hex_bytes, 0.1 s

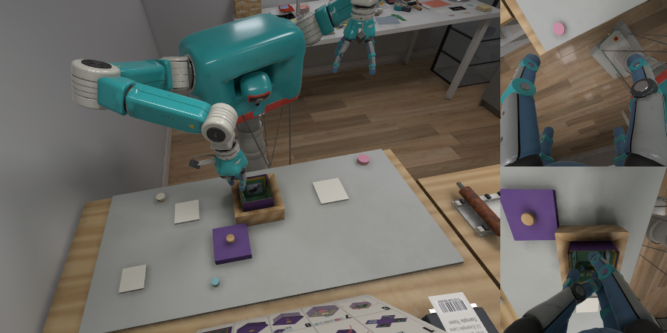R -90 570 493, 4 100 5, 59 -7 81, 0, tips 0 21 112, 18 0 131, 0 24 130, -17 0 131. L 278 403 804, 0 100 0, -87 0 -50, 126, tips 0 73 123, 73 0 123, 0 -73 123, -73 0 123. Base. Camera 729, -6 72 69, 100 9 0

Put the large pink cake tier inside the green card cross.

8047F77F6800800800FFF800800800800800800800800800800800800800800800800800800000800800800800800800800800800800800800800800800
